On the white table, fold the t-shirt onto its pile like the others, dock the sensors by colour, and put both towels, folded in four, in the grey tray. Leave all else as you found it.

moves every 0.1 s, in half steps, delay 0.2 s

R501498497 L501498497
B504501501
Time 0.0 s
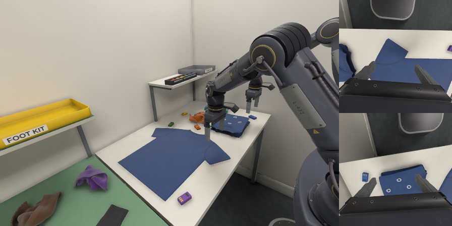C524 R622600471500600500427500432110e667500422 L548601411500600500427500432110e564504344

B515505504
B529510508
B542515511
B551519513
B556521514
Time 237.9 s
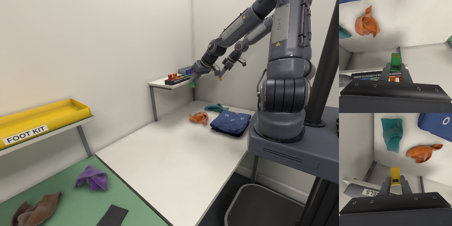C524 R590556542452580536462518409027e665463477 L532546480450572548423489437027e603463399

R469446503502514523500 L513452551520490508500
R468446506501514521500 L511460552522488507500
R468444506500514523500 L511466552522490507500
R468444506500514523500 L506478551517492506500
R470446505501514521500 L504486552513494506500
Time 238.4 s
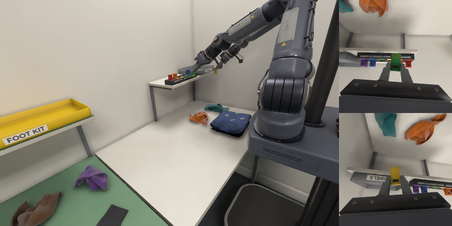C524 R582542545442569544448509415027e667462473 L535534495441559555430497428027e615469406

R470448505501512519500 L498492558
R474454503503510518500 L493494567
R482468503502508512500 L485496569
R487480499501504508500 L481496569502500499500
R495490498 L471498560
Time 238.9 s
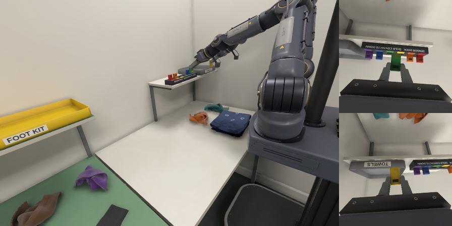C524 R575531546436559550438501421027e666461471 L534532511438555556432499426027e615478418

L466502551
R500496496 L463512539
L467520532
L475518518
L485512510
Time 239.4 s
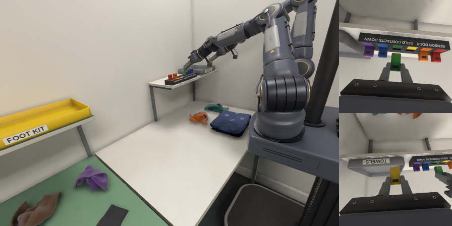C524 R575529547436558550438499422027e666461471 L526535525438555556433500426027e606484429

L493504503
hold
hold
hold
R499498496500502500500 L500498496
hold
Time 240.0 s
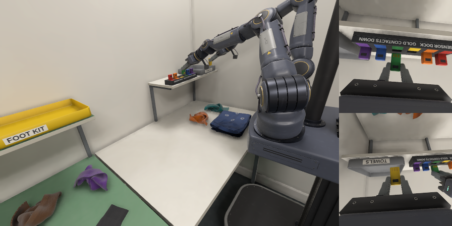C524 R575529546436558550438499422027e666461471 L523536526438555556432500426027e604486431

L500498494
L500500494
L500502496
L500506496
L500510496
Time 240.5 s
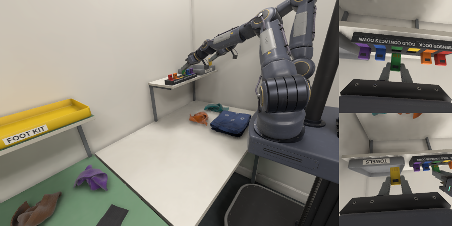C524 R575529546436558551437499422027e666461471 L523537526438555557432500426027e604486430

L500512496
L501512497
L501508497
hold
L500500496
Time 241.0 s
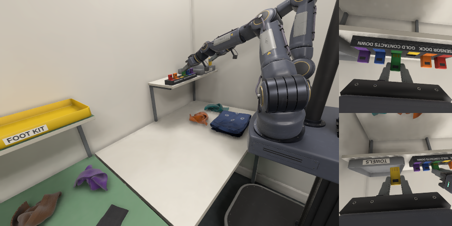C524 R574529546436558551437499422027e666461471 L524540526438555557432500426027e604487431

hold
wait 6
L500500496
L500504496
L500508496
L500510496
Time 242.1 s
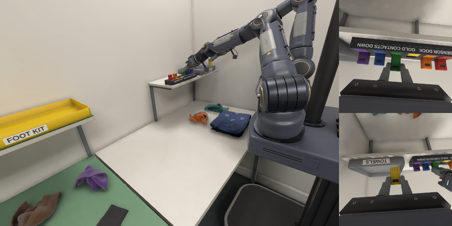C524 R574529546436558551437499422027e666461471 L523541526438554557432500426027e605487431

L500510496
L500510496
L500508496
L502504495
hold
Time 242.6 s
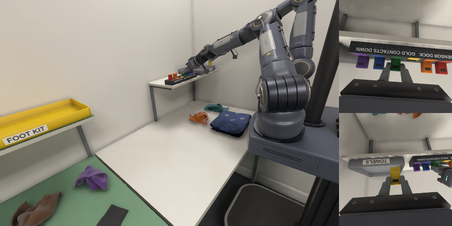C524 R575529546436558551437499422027e666461471 L523543526438554557432500426027e605488432

L500502496
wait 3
L500500496497500499510
L500500496497500499507
hold
hold
L501496497
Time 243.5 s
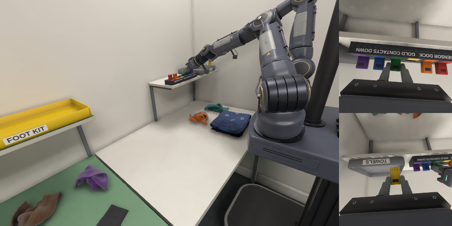C524 R574529547436558551437499422027e666461471 L523544526438555556432499426037e605488432

hold
hold
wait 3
L504494494
L510490488
L518484480
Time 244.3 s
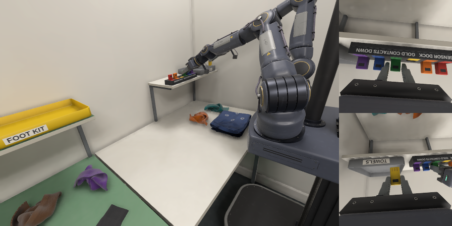C524 R574529546436558551437499422027e666461471 L524543526438555556432499426034e605488432

L525478476
L527474471
L526472467500500500503
R495498493 L517476460
R491498488 L506478453500498500505
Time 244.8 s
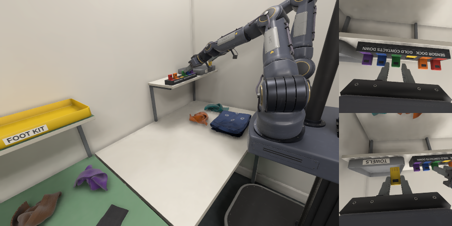C524 R575529546436558551437499422027e666461471 L529539521438555556432500427034e610483426

R482498479 L492480445
R472498472 L482480441500500500506
R463498465503502501500 L475484443
R460500462 L468488448
R457498460501504502500 L466490455500502500500
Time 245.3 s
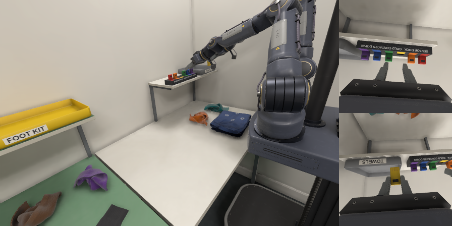C524 R570529543436558551437499422027e661460468 L529534508438555556432500426040e611474416

R460498462 L466492461
R457496460 L465492464500504500500
R459496464503502501500 L465492464500504500503
R456496463 L463492463499504498500
R458496462503502501500 L462492461499504498500
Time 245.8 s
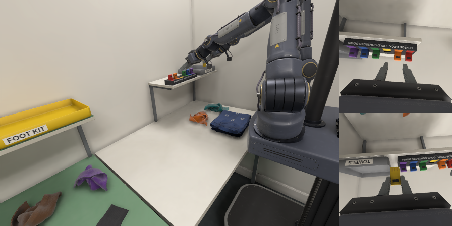C524 R560529533437557553435499424027e650458459 L520532498440555558431499428040e602467409

R460498466 L463494463500504500500
R460498466501502502500 L462494461500504500500
R460498466501504502500 L463496463499504498500
R460498466 L462494461499504498500
R458498467 L461494459500504500500
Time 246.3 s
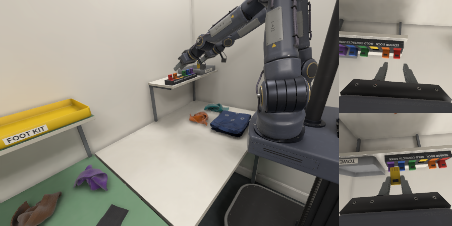C524 R549529525437555555434499425027e638458449 L510530489442556559428500430043e589462400

R456498467 L461496459500506500500
R453502466 L459498460
R447504466 L457496458499504498500
R444506470 L463496463499504498500
R445506472 L468496467
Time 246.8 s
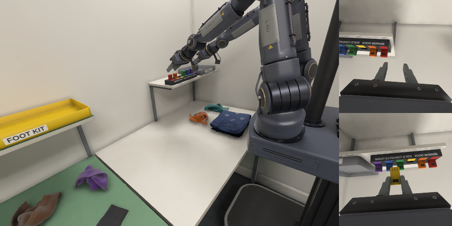C524 R537530516438555556433500426027e627461441 L499530479445557561425500433043e575459389

R450508480 L478498476498502501500
R456510491 L488498485
R463512503 L495498493500502500500
R468514512 L501498497
R473514519
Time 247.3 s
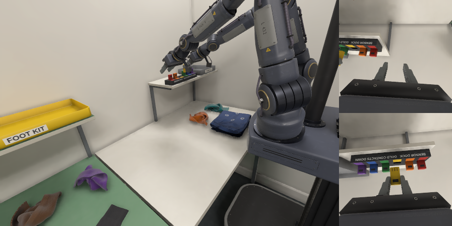C524 R522533512438555556433500426027e616466439 L492529472447557562424500435043e569459382

R476516522
R482514522
R490510514
R498502505
hold
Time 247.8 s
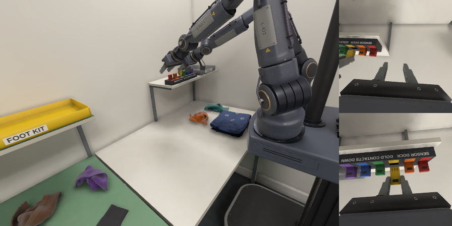C524 R516536517438555556433500426027e610470444 L492529472447557563424500436043e568459382

hold
R502498499
hold
L503500503
hold
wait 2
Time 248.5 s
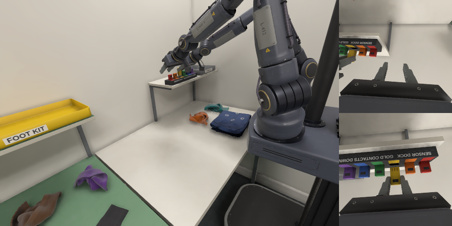C524 R516537517438555555433499426027e610470444 L493530473447557563424500436043e568459383

hold
R502500499
R502504499
R502508499
R502512499
R502514499
R504512499
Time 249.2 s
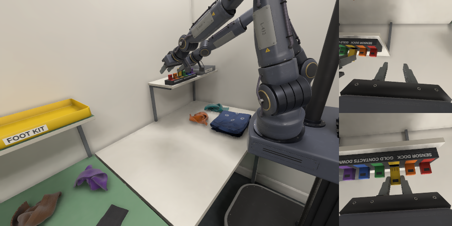C524 R516538517438555555433499426027e609470443 L493530473447557563424500436043e568459383

R504508499
hold
hold
hold
R503502497
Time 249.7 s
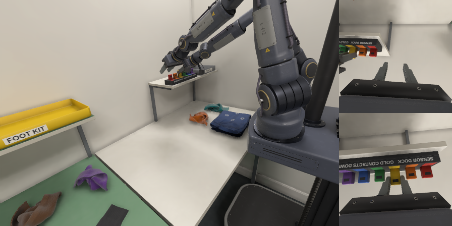C524 R516541517438555556433500426027e608471443 L492530473447557563424500436043e568459383

R503504497
R503508497
R504510499
R504510499
R504510499
R504508499
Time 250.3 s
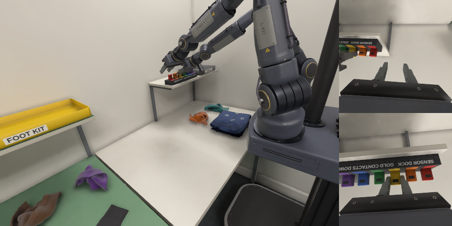C524 R515543517438555556433500426027e606472442 L493530473447557563424500436043e568459383

R504506499
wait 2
R504502499
R504500499499500498510
R503500497499500498507
hold
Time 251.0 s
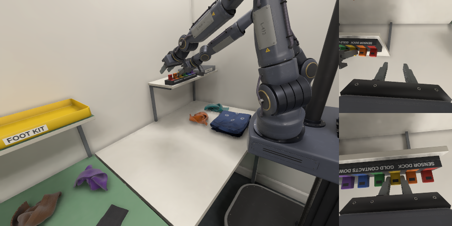C524 R515544517438555556433500426027e606473442 L493530473447557563424500436043e568459383

hold
hold
hold
hold
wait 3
R504498500
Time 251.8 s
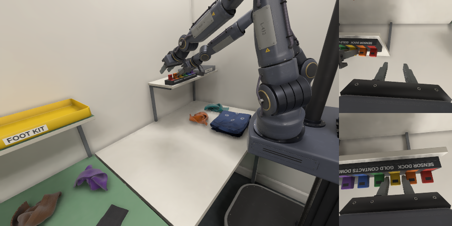C524 R516544517438555556433500426034e606473442 L493530473447557563424500436043e568459383

hold
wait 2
R507494495
R512488491
R521478482
R529474474
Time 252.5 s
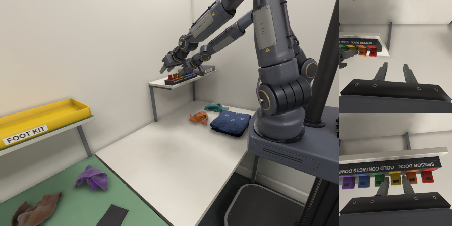C524 R516544516438555556433500426034e607472441 L492530473447557563424500436043e568459383

R540480464500498500500
R548490457499496498500
R553502448499492496500
R554508446499488496503
R546514457499486496500
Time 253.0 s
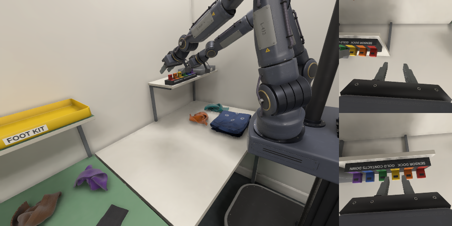C524 R525539508437556554435500424034e617466435 L493530473447557563424500436043e568459383

R531520474500484496504
R516530492500482494500
R508538499499480492500
R508548504497480493500
R509556501498480494503
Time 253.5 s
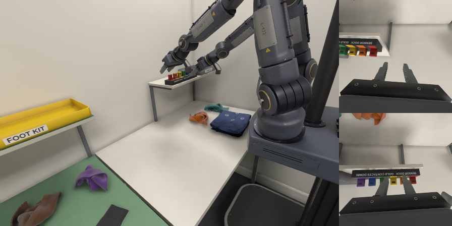C524 R533545501433559545446502416038e624462440 L493530473447557563424500436043e568459383

R510564503498480494500
R510570503497480493500
R510576505499480492500e471526560
R510576505500480494503e465530554
R510578505498480494500e465534556
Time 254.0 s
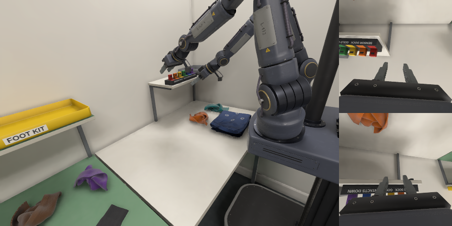C524 R535562502430564531462504407041e619466456 L493530473447557563424500436043e568459383

R511576507497480493500e469538559
R513578506497478493500
R513570506500478494500
R514564508500478494500
R512556510497478493503
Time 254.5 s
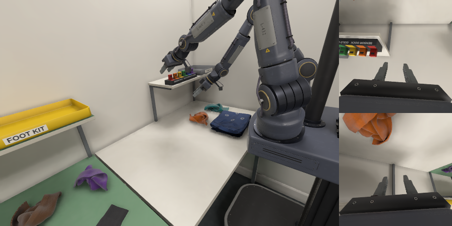C524 R537582504429569517480504402044e611475470 L493530473447557563424500436043e568459382

R512552515497478493500
R511552519499476492500
R510550520499476492500e493542550
R509550524499476492500
R510548526499474492500
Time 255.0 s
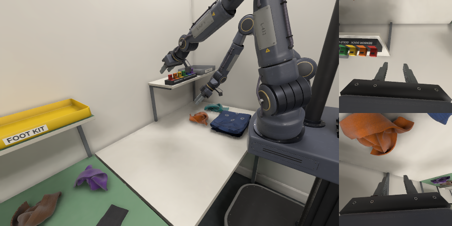C524 R540597508432574502501504400047e610486486 L493530473447557563424500436043e568459382

R509546531498474490500
R511544534498474490500
R509542535499476492500
R508536533500478494500
R507532530500480494500
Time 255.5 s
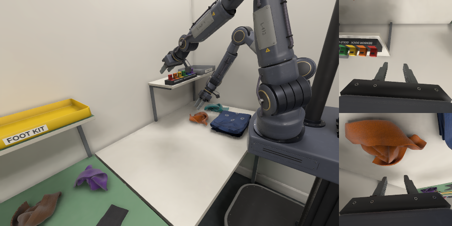C524 R542609516440579487524502403047e604498492 L493530473447557563424500436043e568459383

R506522521498486494500
R504512511499492496500
R504504505
hold
hold
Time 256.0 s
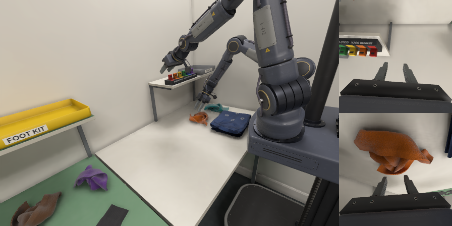C524 R543616522446581478536499407047e601505495 L493530473447557563424500436043e569459382

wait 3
R499498498
hold
R499498498
hold
hold
R500500504
R496502512500498500497
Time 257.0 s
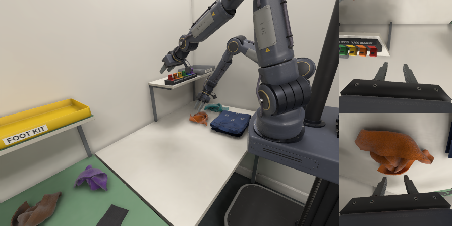C524 R543616522446581478536499407047e601505495 L493530473447557563424500436043e568459383

R490508525
R485512533500496500500
R481518535501496502500
R481522530503494501500
R481526524
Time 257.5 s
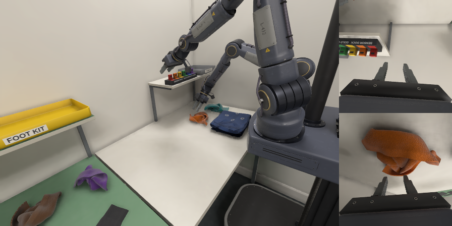C524 R540618528446581477539499408044e599513497 L493530473447557563424500436043e568459383

R483528517500496500497
R482534509
R481538501
R479536495
R483532494
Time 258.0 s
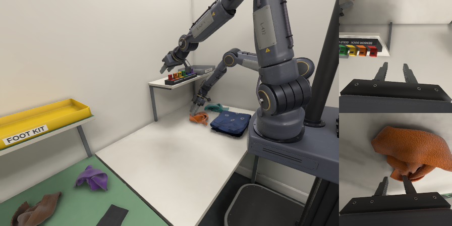C524 R534627532447581475541499409041e597525499 L493530473447557563424500436043e569459382

R486522492
R492512495
R495504498
R499502498
hold
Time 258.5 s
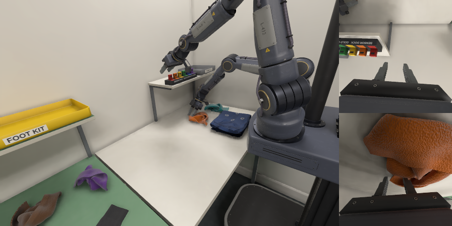C524 R531632531447581475541499409041e595531498 L493530473447557563424500436043e569459382

hold
R501500497500500500490
hold
hold
R502500499
R502500499503500501497
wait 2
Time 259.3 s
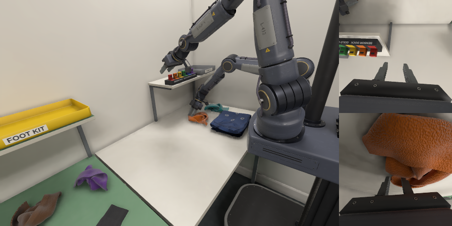C524 R531632531447581475541499409030e595531498 L493530473447557563424500436043e568459383

hold
R502500499500500500490
hold
hold
hold
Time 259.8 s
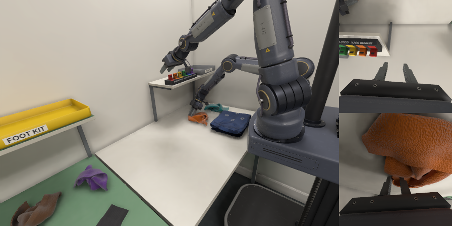C524 R531632531447581475541499409020e595531498 L493530473447557563424500436043e568459383

R502498499502500499490
hold
hold
hold
R502498499500500500495
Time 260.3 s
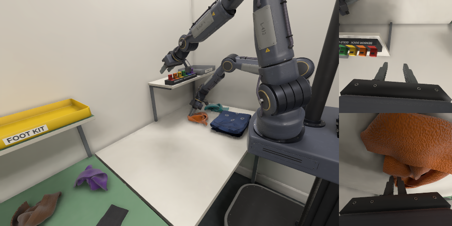C524 R531632531447581476541500409009e595531498 L493530473447557563424500436043e568459383

R502498499500500500495
hold
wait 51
R503494497501502502500
R506488493503502503500
R511476485507502506500
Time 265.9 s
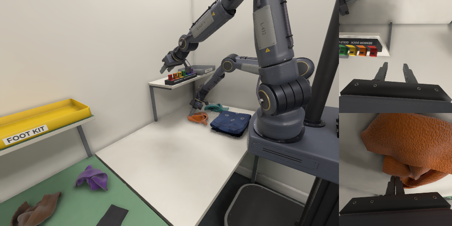C524 R531632531447581476541500409003e595530498 L493530473447557563424500436043e568459383

R518464478512504508500
R524456474514506510500
R526452471517506511500
R526452471521506511500
R526454473524506512500e555432516
